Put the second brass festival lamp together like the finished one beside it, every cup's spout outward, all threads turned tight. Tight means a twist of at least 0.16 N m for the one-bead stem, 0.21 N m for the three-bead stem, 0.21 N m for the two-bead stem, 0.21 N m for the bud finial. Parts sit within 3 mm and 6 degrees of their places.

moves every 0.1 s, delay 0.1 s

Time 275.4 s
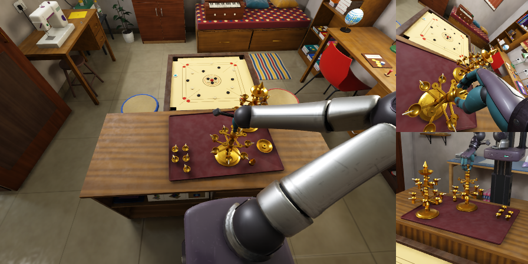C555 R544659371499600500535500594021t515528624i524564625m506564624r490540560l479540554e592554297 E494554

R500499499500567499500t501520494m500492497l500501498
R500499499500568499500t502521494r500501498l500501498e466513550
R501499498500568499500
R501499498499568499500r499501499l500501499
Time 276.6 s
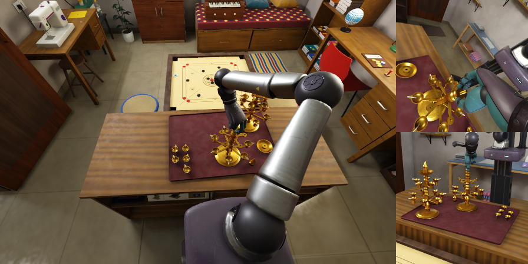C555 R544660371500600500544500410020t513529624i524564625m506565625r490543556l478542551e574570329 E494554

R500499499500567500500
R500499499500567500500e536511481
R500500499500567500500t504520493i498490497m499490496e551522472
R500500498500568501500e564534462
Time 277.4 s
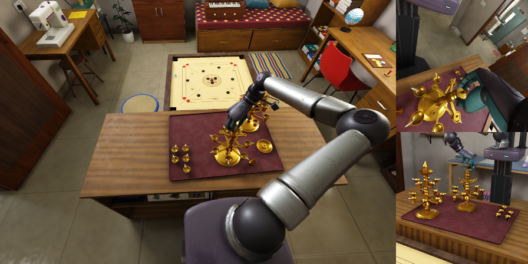C555 R544660371500600499410500456020t514529624i524564625m505564624r490543556l478542551e601584312 E494554

R499499499501568500500
R500499499501568500500e508461449
R500499499501563500500e495453461
R500499499501544501500
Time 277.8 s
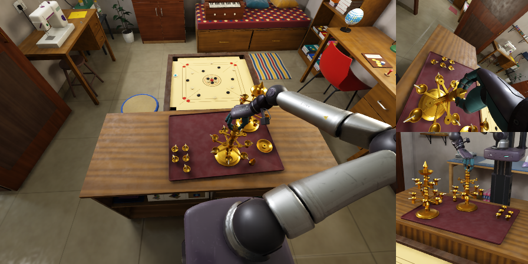C555 R544660371500600499406501533020t515529624i524564625m505564624r490543556l478542551e610580294 E494554

hold
hold
hold
hold
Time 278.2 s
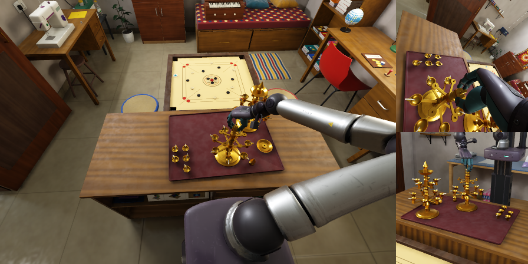C555 R544660371499600500419499559020t515529624i524564625m505564624r490543556l478542551e608571288 E494554

Rt502519494m500492497
R500499499500502499500t501509498i499495499m500496499
R500499499500503499500t500499500i500501500m500501500
R500499499500501499500t500498500i500502500m500502500
R500499499500495500500t500496500i500504500m500504500
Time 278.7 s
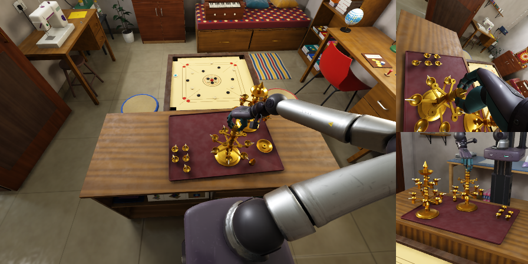C555 R544659371500600500420500560022t515528624i524565625m505565625r490543556l478542551e608570288 E494554

R499499499500475500500t500496500i500504500m500504500
R499500499500455500500
R499500499500439500500t500498500r500498504l501498503
R500500499500433500500i500501500m501501500r500499503l500499503
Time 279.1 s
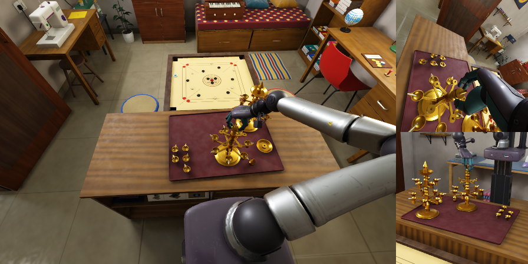C555 R544659371500600500409500541031t515524624i524570625m505570625r490543556l478542551e611578291 E494554

R499499499500431501500m501501500r500498506l500498505
R499499499500430501500r500499504l500499503
R498499498499430500500r500500504
R498498498499430499500r500500502l501500502
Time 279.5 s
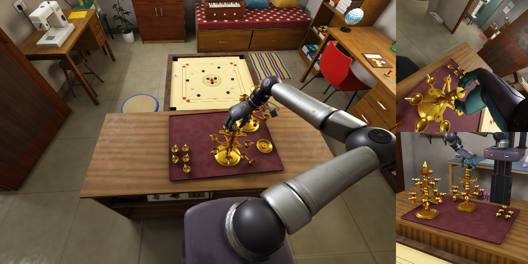C555 R544660371500600501406500465033t515523624i524571625m506571625r490541562l478540556e608593307 E494554

R498498499499431499500t500499500r500500502
R499498499500431499500r500500502e457487542
R499499499500431499500t500499501r500500502l500500502e452465534
R499499499500431499500r500499501e446445526
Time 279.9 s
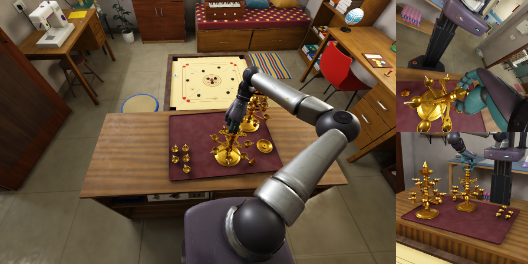C555 R544660371499600500460500408033t515523624i524571625m506571625r490541565l479540558e596594323 E494554

R499498499500431499500r500499501e441435517
R500498499500431499500e450444508
R501497499500431499500
R501498498499431499500
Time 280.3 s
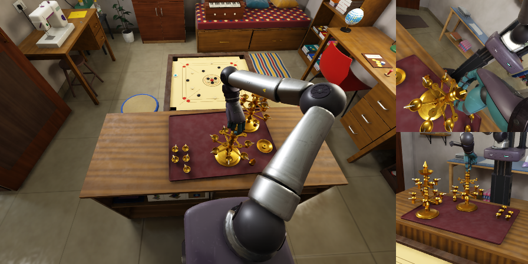C555 R544660371500600501538501408034t515522625i524571625m506571625r490540566l478540559e579576329 E494554

R501499499499431499500
R500499499500431500500
R500499499500431500500
R500499498500431500500e517479472
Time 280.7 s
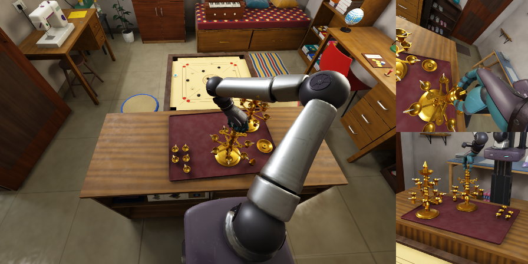C555 R544659371500600500593500463034t515522625i524571625m506571625r490540566l478540559e575567326 E494554

R500499498500431499500
R499499499500431500500e530484460
R500499499500431500500
R500499498500431500500t500507500i500494500m500495501
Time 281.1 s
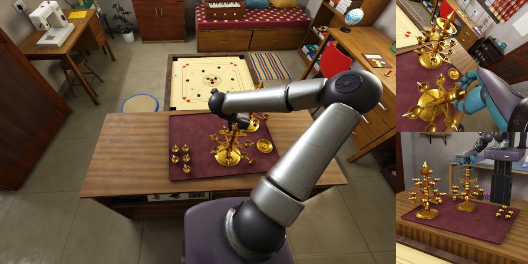C555 R544660371500600500591500542034t515522625i524571625m506571625r490540566l478540559e582560316 E494554

R500499498501431500500t500504499i500498500m500499500e539496444
R500499498501435501500t501511498i499495499m500496499r500500499l501500499
R500498499501454501500t500501500i500495500m500495500r500501500l501499500
Rt500498500i500496500m500496500r500500501
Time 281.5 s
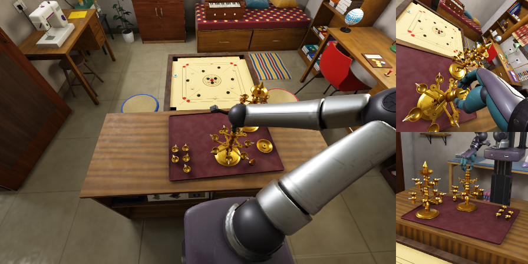C555 R544660371501600499534501594025t515528624i524567625m506568625r490540566l479540559e594557299 E494554

R501498500501492501500t499503500i500499500m500500499r500500501
R500499500501498501500t500513497i499496498m500497498r500500498l500501498
Rt501520494i499492497m500493497r500500497l500500497
R500499500500504500500t501514496i499493498m500494498r500500497l501500497
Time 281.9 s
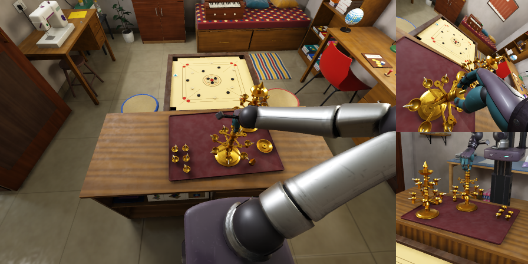C555 R544659371500600500512500599023t515528624i524566625m506566624r490540566l479539559e596557293 E494554

R500499500500522500500t501515496i499492498m499493498r500500497l501500497e493502518
R500499500500543500500t502517495i499491498m499492498r500500497
R500499500500559500500t502516495m500493498r500500497l500500498
R500499500500566499500t502518494i498491497m500493497r500500497l500500498e464505554
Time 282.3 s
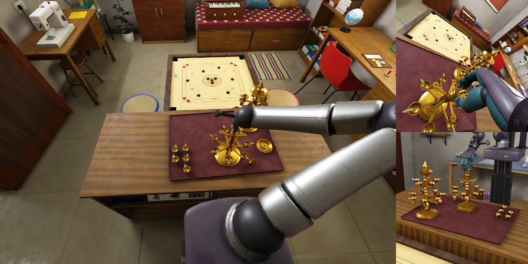C555 R544660371500600500532500595021t515529624i524565625m506564625r490540562l479539555e594558298 E494554

R500499500500568499500t503521493i498490497m500492497l500500498
R500499499500568499500t503523493r500501497l500501498
R500499499500568499500e469518544
R500499499499568499500t504523492l500501499
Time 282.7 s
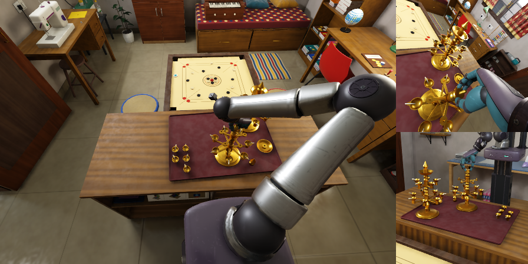C555 R544659371499600500589501546020t514529624i524564625m506564624r491540558l479540553e583560315 E494554

R501500499499568499500r499501499l500501499
R501500499499568499500
R501500498499568500500e487516519
R501500498499568500500t505522493m500491497r500501499l500501499e490512514
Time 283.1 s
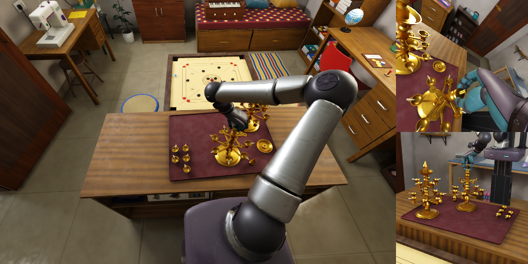C555 R544659371500600500596500470020t514529624i524564625m506564625r490541557l478541551e576566326 E494554

R501499498500568500500
R501499499500568500500
R501500499500568500500
R502500499500568501500e525514492
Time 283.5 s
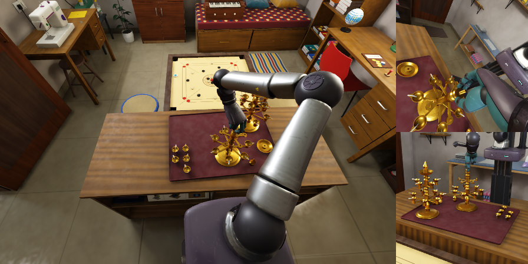C555 R544659371500600500547500412020t515529624i524565625m507564625r490542556l478542551e574570329 E494554

R501500499500568501500
R502500498500569501500e543516478
R501500498499569501500e555525469
R501500498500569501500e565537460
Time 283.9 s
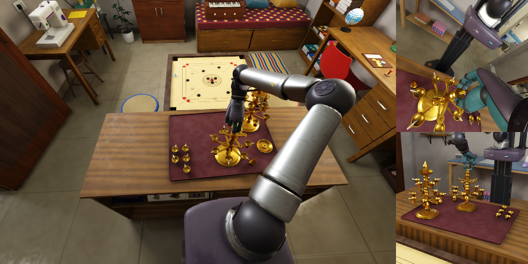C555 R544659371501600500471501404020t515529624i524564625m507564625r490542556l478542551e583573325 E494554

R501500498500568501500e565541451
R501500498500568501500e558536445
R501499499500569501500e545517442
R500499499501569501500
